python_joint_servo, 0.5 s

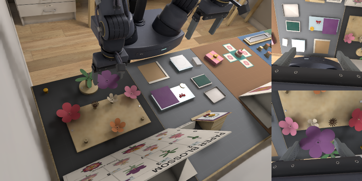R joints 21 7 3 122 -26 47 0, 330 -334 125, 0 1 -100, -1 -100 -1, 92. L joints -44 24 -2 88 -14 82 46, 377 -5 308, 0 0 -100, 0 -100 0, 110. Torso joints 502. Base. Camera 753 -570 677, -47 43 -77, 47 86 20
right.servo_j([0.374, 0.130, 0.045, 2.134, -0.461, 0.812, -0.008])
right.gripper.move(0.092)
left.servo_j([-0.765, 0.424, -0.034, 1.532, -0.246, 1.431, 0.797])
left.gripper.move(0.110)
torso.move(0.502)
base.move(0.000, 0.000, 0.000)

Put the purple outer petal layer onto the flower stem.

right.servo_j([0.517, -0.018, -0.074, 2.255, -0.432, 0.747, -0.302])
right.gripper.move(0.090)
left.servo_j([-0.765, 0.425, -0.035, 1.531, -0.246, 1.431, 0.796])
